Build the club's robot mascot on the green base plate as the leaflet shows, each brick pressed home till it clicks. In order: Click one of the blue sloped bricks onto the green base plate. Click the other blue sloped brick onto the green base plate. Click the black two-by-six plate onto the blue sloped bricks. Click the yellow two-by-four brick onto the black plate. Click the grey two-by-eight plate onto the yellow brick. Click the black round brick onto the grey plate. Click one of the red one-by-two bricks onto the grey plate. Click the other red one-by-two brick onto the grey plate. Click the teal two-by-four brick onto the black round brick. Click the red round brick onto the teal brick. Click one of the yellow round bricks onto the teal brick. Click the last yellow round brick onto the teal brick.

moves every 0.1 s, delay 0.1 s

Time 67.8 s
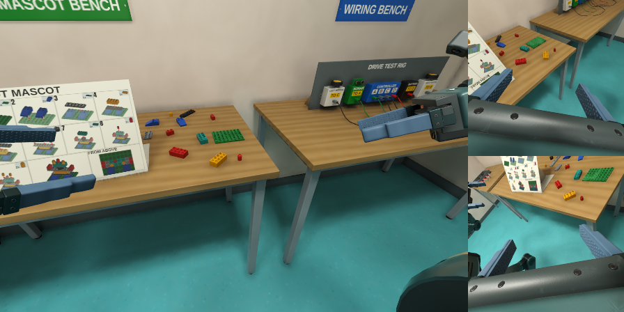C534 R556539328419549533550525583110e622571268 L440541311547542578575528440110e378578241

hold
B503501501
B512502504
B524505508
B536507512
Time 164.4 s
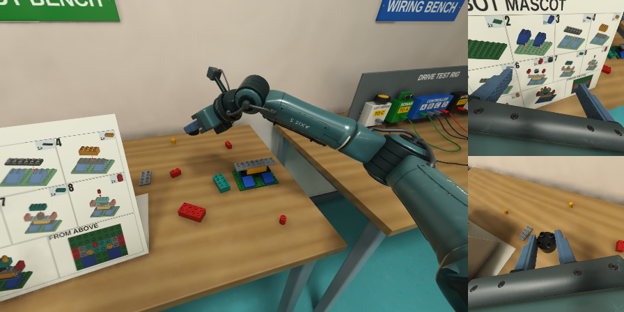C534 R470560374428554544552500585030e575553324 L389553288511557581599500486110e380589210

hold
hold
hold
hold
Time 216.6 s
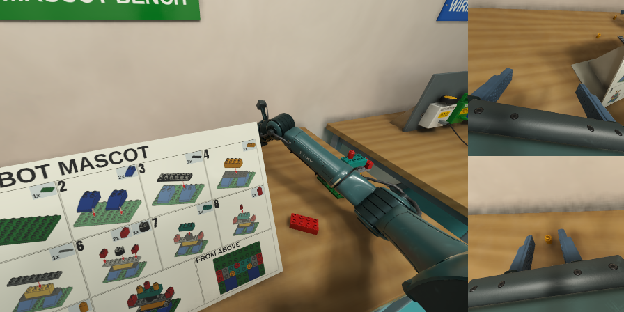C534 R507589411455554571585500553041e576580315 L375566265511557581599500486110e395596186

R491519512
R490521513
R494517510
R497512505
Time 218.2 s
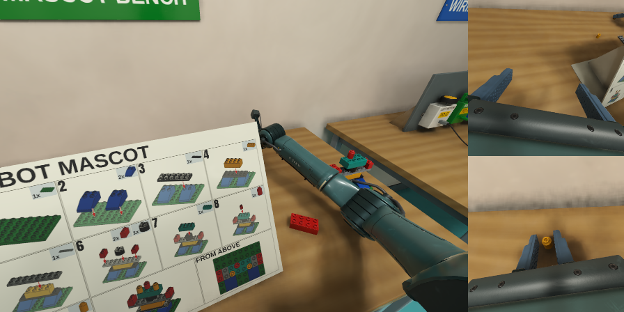C534 R504598417455554571585500553022e569581316 L375566265511557581599500486110e395596186

hold
hold
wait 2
R500489500
R502478499500501500500
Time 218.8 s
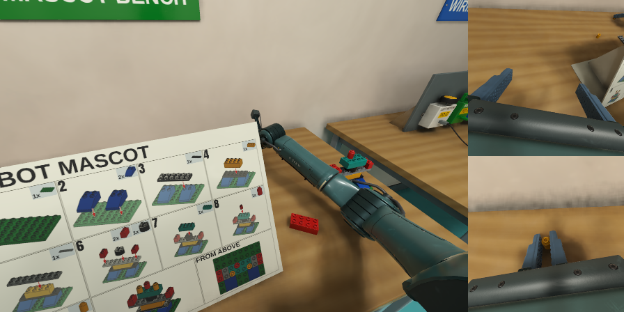C534 R504598417455554571585500553014e569581316 L375566265511557581599500486110e395596186

R509471494500505500500
R517472489500508500500
R525473482500511500500
R531474477500513500500
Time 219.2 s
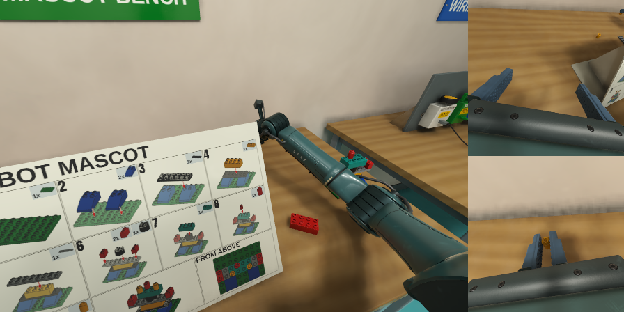C534 R508588414460554574588500548014e573579316 L375566265511557581599500486110e395596186

R536478474500513499500
R538483472499513499500
R539487472499513500500
R540489471500514500500
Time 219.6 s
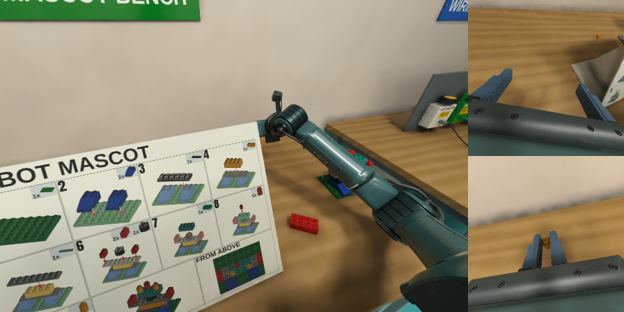C534 R522578403475554580595500530014e585579311 L375566265511557581599500486110e395596186

R540492470500514500500
R541493469499514500500
R541494469499513500500
R541494469500513499500
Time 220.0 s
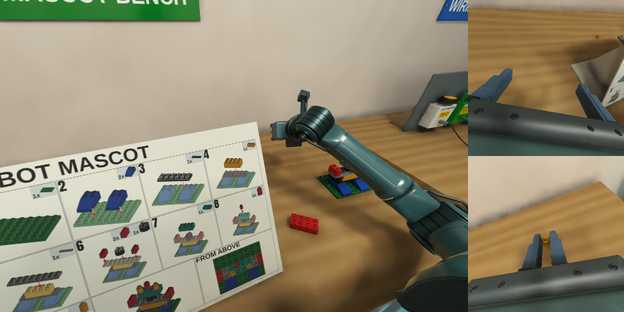C534 R539574390491554584599500510014e598578303 L375566265511557581599500486110e395596186

R541494470500514499500
R540493470499514500500
R538493471499513500500
R536493473499512500500
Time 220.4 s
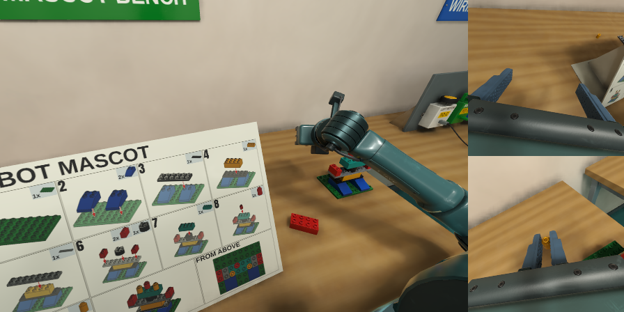C534 R556571376508554584600500491014e610572294 L375566265511557581599500486110e395596186

R528493478500509500500
R520494484500507499500
R511497492
hold
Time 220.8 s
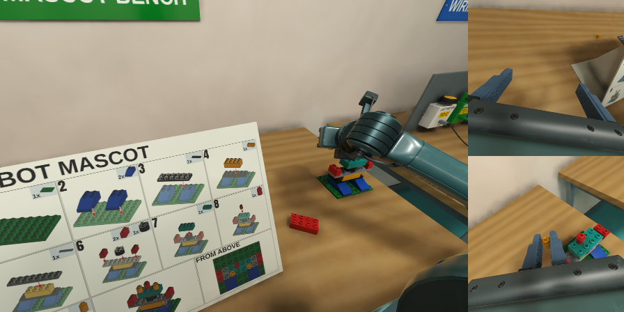C534 R568568367519554582597500477014e618564285 L375566265511557581599500486110e395596186

hold
hold
R509502496
R512502493500499500500e508500483
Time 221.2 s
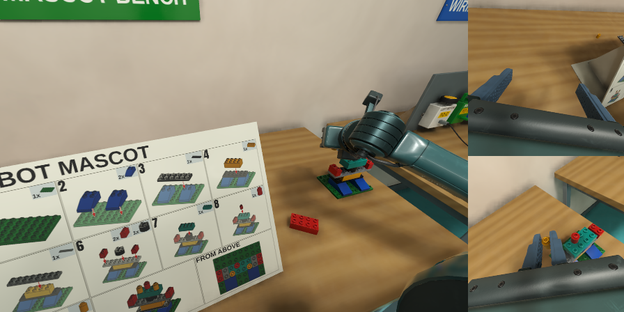C534 R570568366520554582597500476014e619563285 L375566265511557581599500486110e395596186

R515502490e496535483
R520505490499501501500e492545481
R520508491e498526478
R516508493e501514480
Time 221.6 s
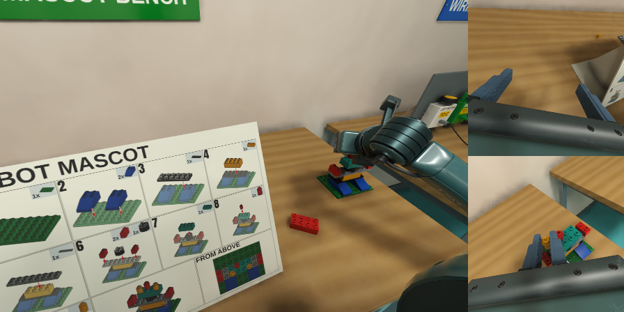C534 R577569362519555581597501476014e619572277 L375566265511557581599500486110e395596186

R509508496
R503506498
hold
hold
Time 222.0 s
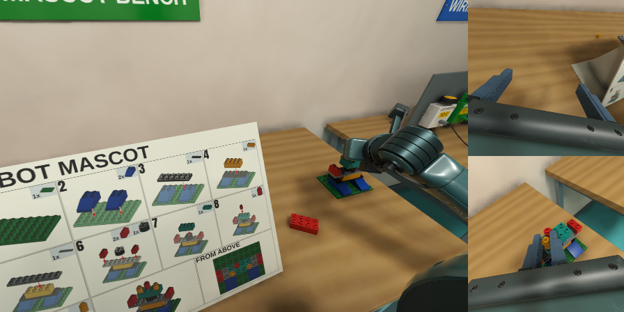C534 R580572360520555581597500476014e619576271 L375566265511557581599500486110e395596186

hold
R499501501
R499503502500500499500
R500504502
R500504502
R500504501
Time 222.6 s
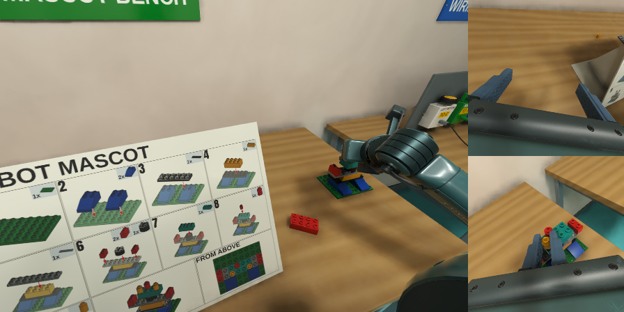C534 R580573361521554581597499476014e619576271 L375566265511557581599500486110e395596186

hold
R500502500
R500503500
hold
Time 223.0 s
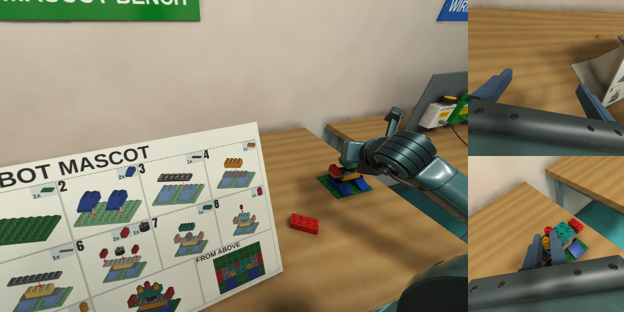C534 R580574361520554582597499476014e619577271 L375566265511557581599500486110e395596186

R500503500
R500503500
R500504500
hold
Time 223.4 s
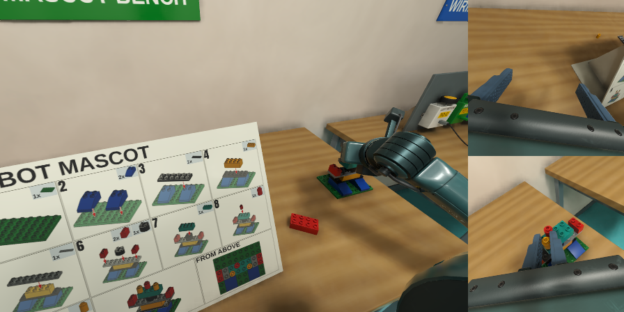C534 R580575361521554582597499476014e619577270 L375566265511557581599500486110e395596186

R500503500
R500504500
hold
hold
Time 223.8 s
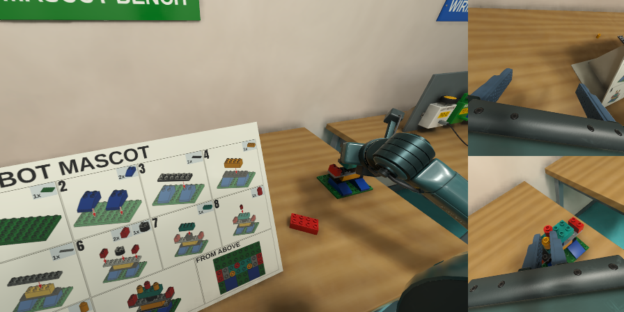C534 R580575361521554582597499476014e619577270 L375566265511557581599500486110e395596186

R500500500500500500500
hold
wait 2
R500500500500500500510
R500500500500500500509
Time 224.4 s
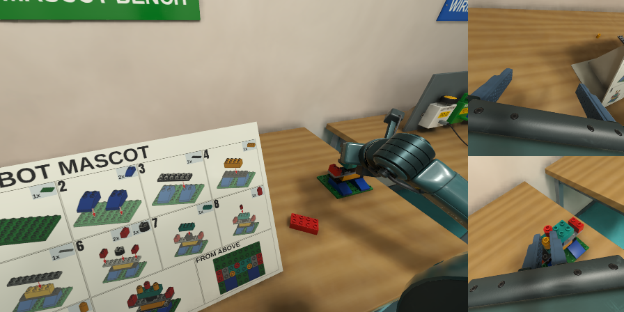C534 R580575361521554582597499476015e619577270 L375566265511557581599500486110e395596186

hold
hold
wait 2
R500491500499500500500 L488500504
R498482501499499501500 L476500508
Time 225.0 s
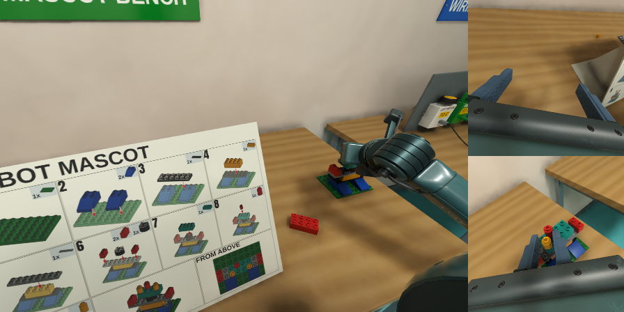C534 R580575361520554582597499476023e619577270 L375566265511557581599500486110e395596186

R489481508499495501500 L464500511
R478485515499489500518 L458500513
R468491522499485500500 L456500514
R462495525499483501500 L460500512
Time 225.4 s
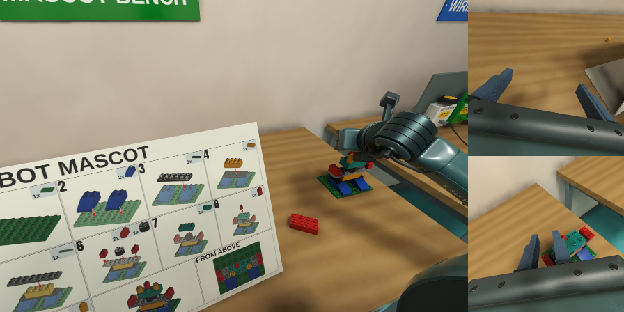C534 R573567365511555583599499487028e620570276 L359566270511557581599500486110e389591188

R460499526499482501500 L468500510
R460501525499482501500 L476500507
R461502524499482501500 L487500504
R463501521499484501500
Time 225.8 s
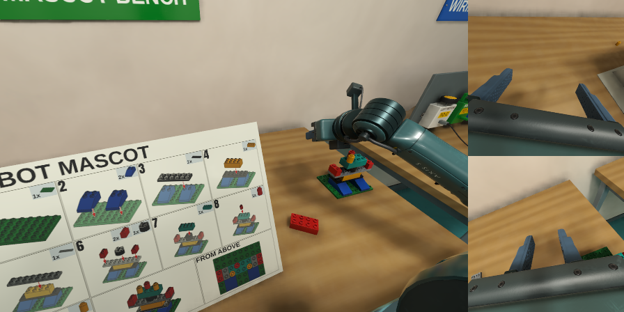C534 R557567376490557582599500512041e617566287 L347566274511557581599500486110e382584191

R470500517499487500500
R478499512500490500500
R489499506
R497500502
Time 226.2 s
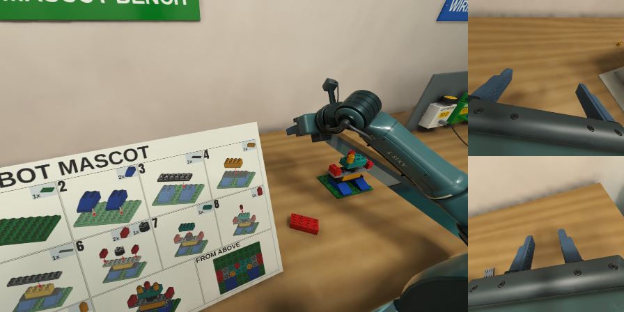C534 R546567383476558578596500529041e609571296 L346566274511557581599500486110e382584191

R500500500
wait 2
B500496500
B500490500
B500483500
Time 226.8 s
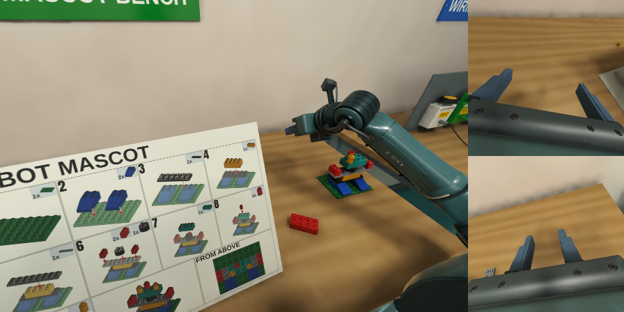C534 R546567383476558578596500529041e608572296 L346566274511557581599500486110e382584192

B500478500
B500473500
B501469500
B501466500
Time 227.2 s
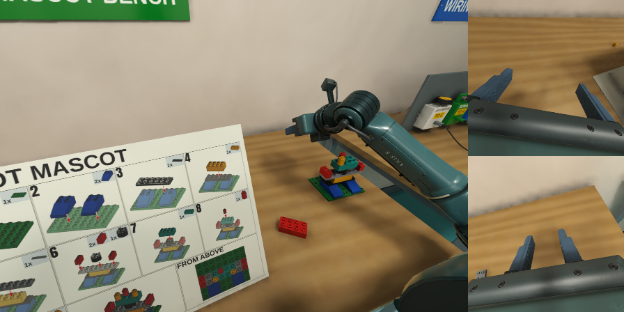C534 R546567383476558578596500529041e608572296 L346566274511557581599500486110e382584191

B500466501
B500467501
B500469500
B500473500
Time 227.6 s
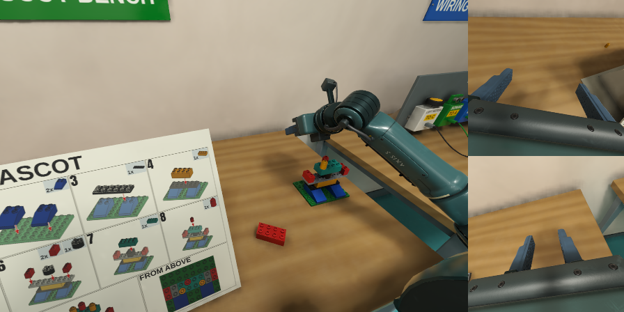C534 R546567383476558578596501529041e608571296 L346566274511557581599500486110e382584192

B500478500
B501485500
B501491500
hold
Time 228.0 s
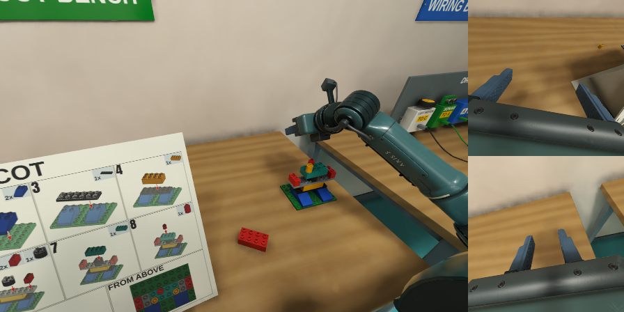C534 R546567383476558578596501529041e608571296 L346566274511557581599500487110e382584191

hold
hold
hold
hold
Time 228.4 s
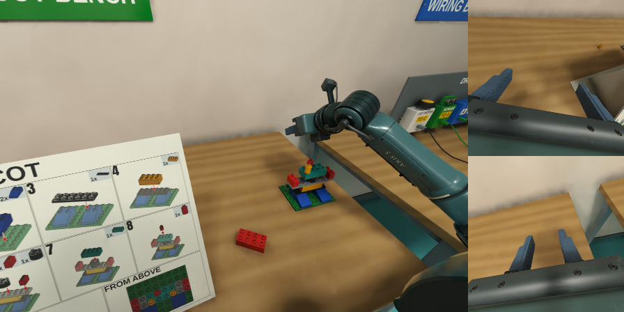C534 R546567383476558578596500529041e608571296 L346566274511557581599500486110e382584191

R488502497500496500500
R474504494500491500500
R462505491500486500500
R454505489501483500500
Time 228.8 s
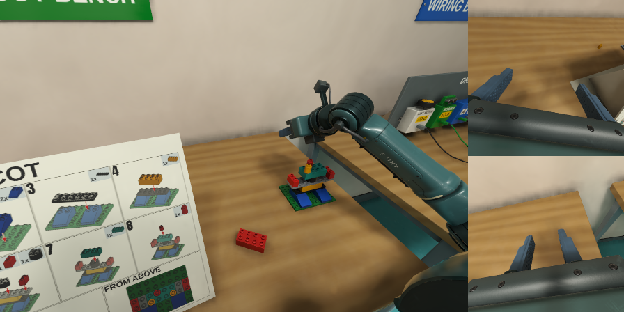C534 R539568382469558576593500537041e606573297 L346566274511557581599500486110e382584191

R451505487501482501500
R451505487500482501500
R451505487500482501500
R451504487500482500500
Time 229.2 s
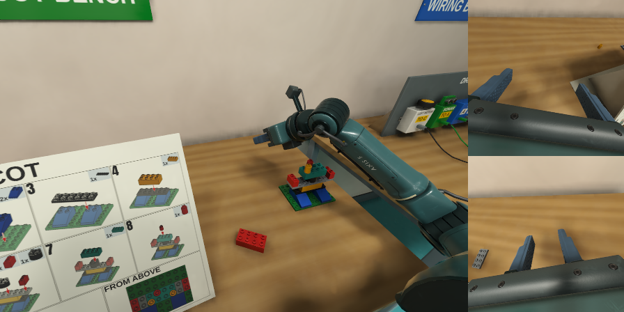C534 R518570376450557565580500560041e599577302 L346566274511557581599500486110e382584191

R452504487500483500500
R452503486501483501500
R452503486501482501500
R452503486500482501500
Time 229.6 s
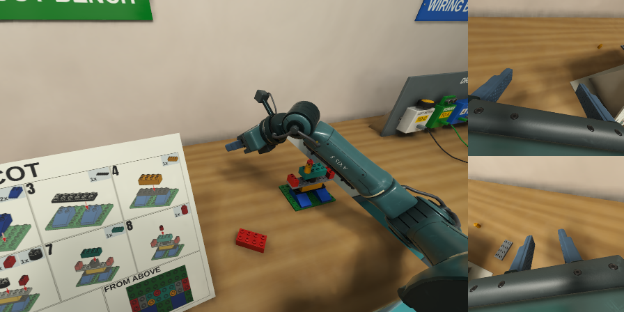C534 R497572371435556551562500579041e589580308 L346566274511557581599500486110e382584191

R452504486500482501500
R453504486500482501500
R454505486500482500500
R454506486500483500500
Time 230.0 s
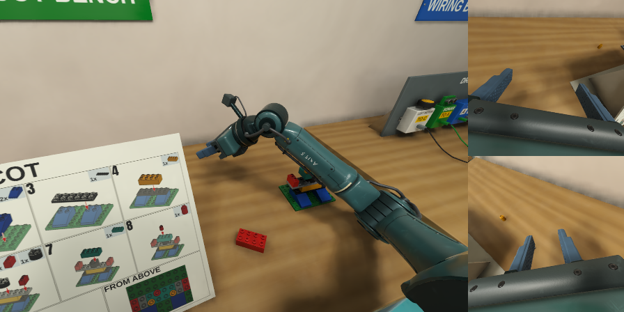C534 R476574365423556532538500592041e576581314 L346566274511557581599500487110e382584191

R454506485500483501500
R455507485500483501500
R455509485500482501500
R455510486500482501500
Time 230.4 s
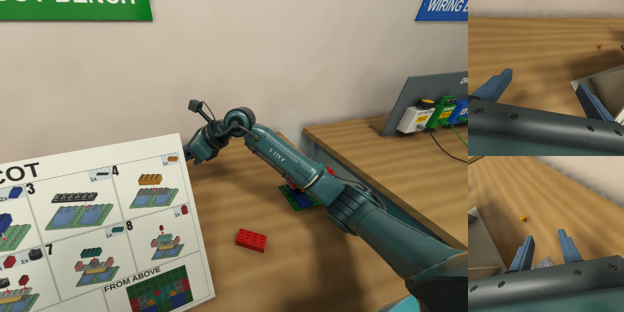C534 R456577359418556511513500599041e561580318 L346566274511557581599500487110e382584191

R456512486500483501500
R458514485501483501500
R462516486501484501500
R466517488500485501500
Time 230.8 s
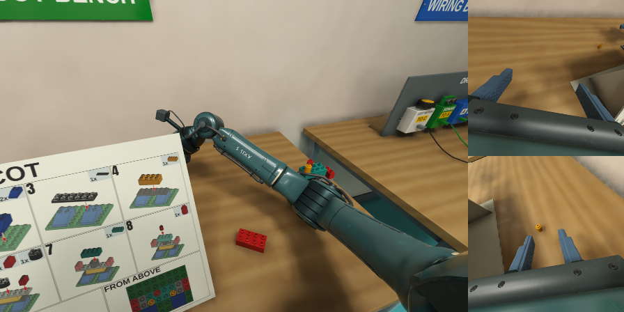C534 R437582353417555489487500599041e544578319 L346566274511557581599500487110e382584191

R474514491500488501500
R482512493500492500500
R491507496500496500500
hold
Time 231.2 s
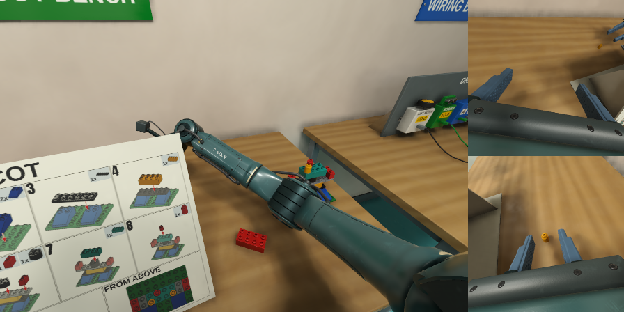C534 R427588349420554476471500596041e530575318 L346566274511557581599500487110e382584191

hold
R493510495
R485520489
R483522489
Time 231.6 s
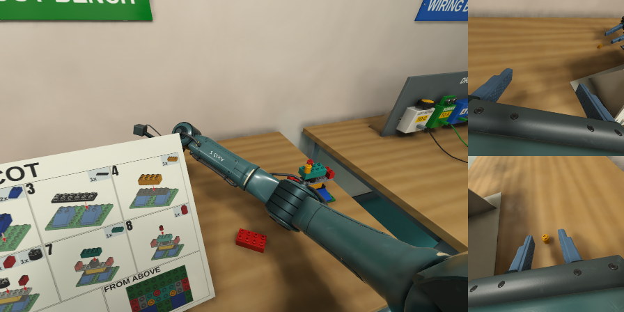C534 R424591347420554476471500596041e528575317 L346566274511557581599500486110e382584191

R487517495
R494512498
R498508499
R500504500
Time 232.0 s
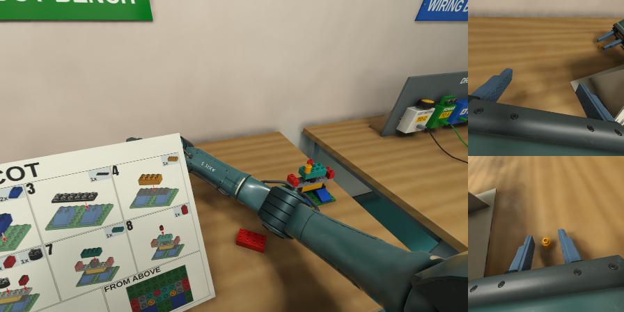C534 R420598345420554476471500596041e524577314 L346566274511557581599500486110e382584191

hold
hold
R500500500500500500460
hold
hold
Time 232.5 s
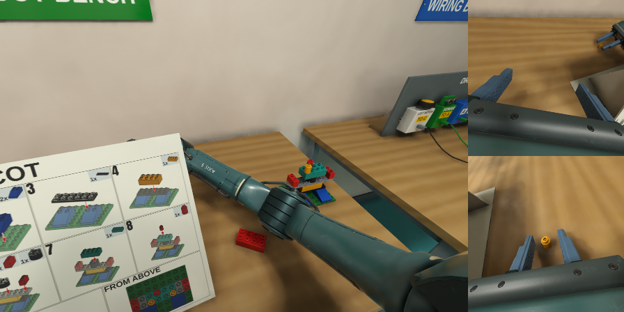C534 R420599345420554476471500596035e524578314 L346566274511557581599500486110e382584191

hold
hold
hold
hold
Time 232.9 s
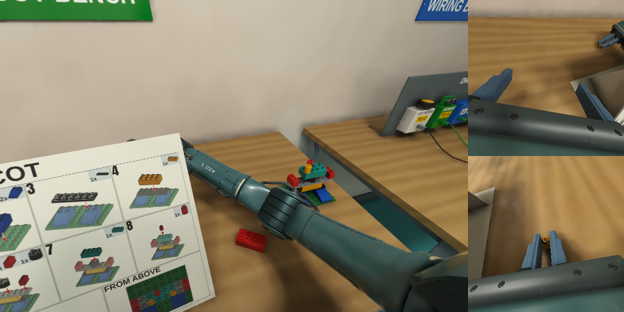C534 R420599345420554476471500596014e524578314 L346566274511557581599500486110e382584191

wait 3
R500489500
R502478501
R512473502500501500500e511498506
R524473504500503500500
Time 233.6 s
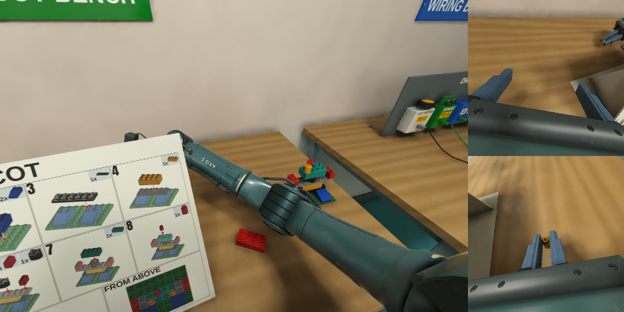C534 R421593345420554476471500596014e525576315 L346566274511557581599500486110e382584191

R533471505500505500500
R538469505500505500500
R541469504500505500500
R543471504500505500500
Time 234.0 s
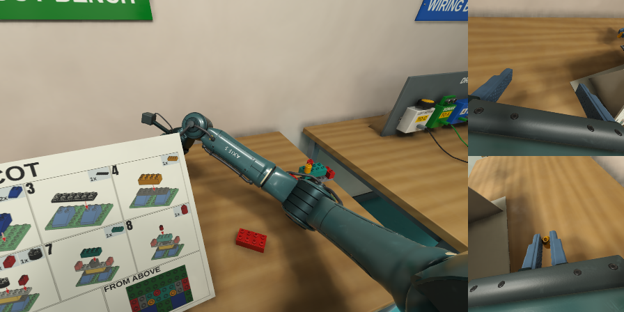C534 R435580347418554482479500598014e538577319 L346566274511557581599500486110e382584191

R545474504499505500500
R546475504499505500500e535499501
R547478503500505500500
R547480502500505500500
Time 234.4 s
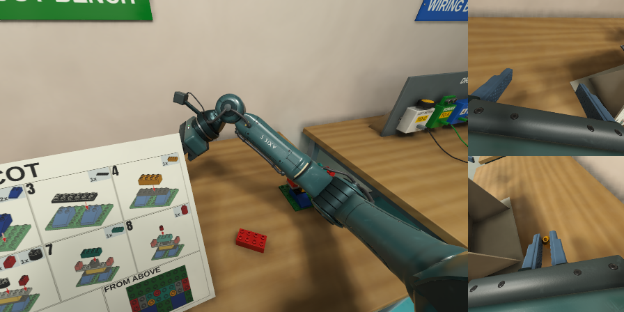C534 R455568349417554489487500599014e554577320 L346566274511557581599500486110e382584191

R549483502500505500500
R550485502500505500500
R550487501499505500500
R551489500499504500500
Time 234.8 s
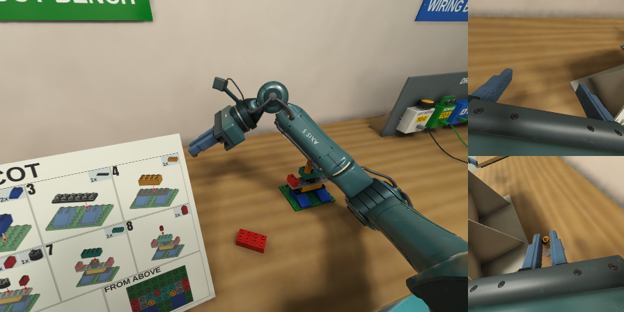C534 R477561349416554496495500600014e571576318 L346566274511557581599500486110e382584191

R551492500500505500500
R552494500500505500500e538499481
R552496498500505500500
R552498498500505500500
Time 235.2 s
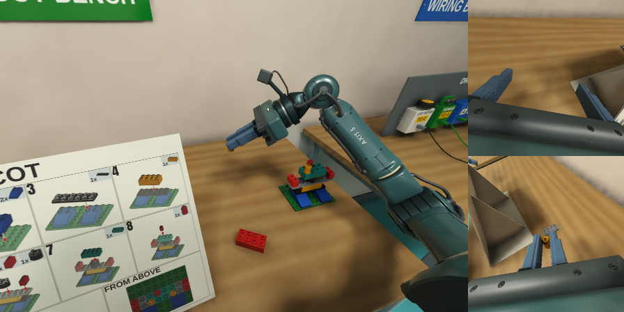C534 R499558349416554502502500600014e589575311 L346566274511557581599500486110e382584191

R552500497500505500500
R552503497499505500500
R553506496499505500500
R552507495500505500500e533494460
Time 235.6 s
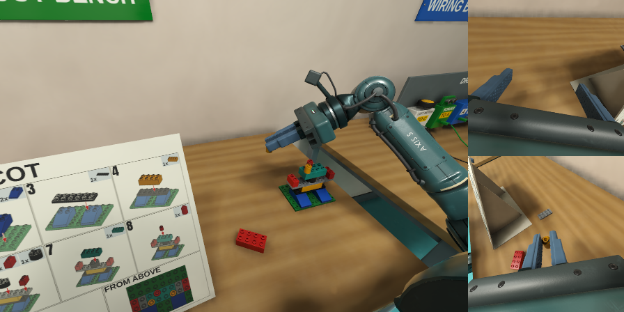C534 R522559347416554509511500599014e606573298 L346566274511557581599500486110e382584191

R550509494500505500500e525500461
R548513494500505500500e515510464
R545515493500505500500e506520468
R542517492500505499500e499525473
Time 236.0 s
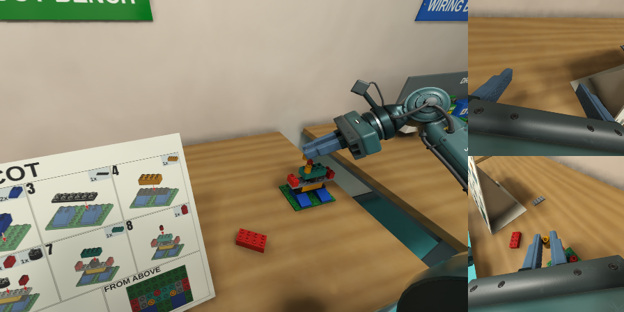C534 R543563344417554515518500598014e617573281 L346566274511557581599500486110e382584191

R534516493499504499500e497521478
R525514494499503500500
R513509497
R504504499
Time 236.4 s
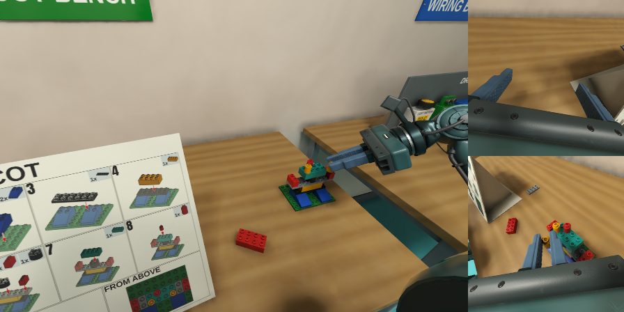C534 R555568341418554519523500597014e616581271 L346566274511557581599500486110e382584191

hold
hold
R503501517
R505503531501500500500
R504506529
